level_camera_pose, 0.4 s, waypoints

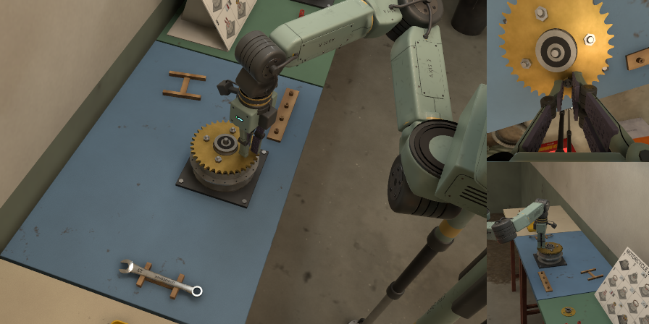R 73 793 661, 0 100 0, 63 0 77, 12. Base. Camera 903, 6 79 61, 100 -8 0
R518698415500600500563500577012 B500500500

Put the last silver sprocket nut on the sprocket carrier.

R518699415500600500590500544027
